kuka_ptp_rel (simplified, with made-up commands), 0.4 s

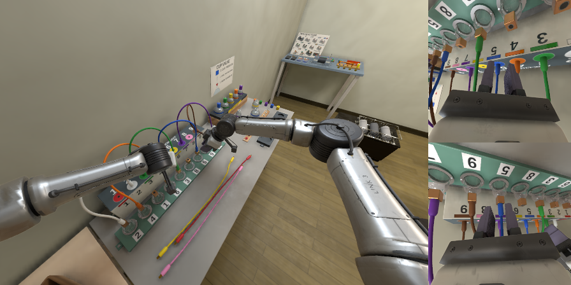R joints 91 41 -103 84 101 -46 -19, 654 -190 111, 32 45 -84, -84 55 -3, 23. L joints 102 14 -112 92 68 -64 78, 613 3 143, 53 -3 -85, 14 99 5, 23. Torso joints 423. Base. Camera 232 -34 611, 62 -30 -73, -43 -90 0

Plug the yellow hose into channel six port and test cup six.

R: PTP_REL {A1 3.71, A2 -0.23, A3 -2.81, A4 2.88, A5 -4.45, A6 -6.11, A7 -0.84}
L: PTP_REL {A1 2.61, A2 -3.24, A3 1.49, A4 2.67, A5 13.74, A6 -7.87, A7 -9.19}
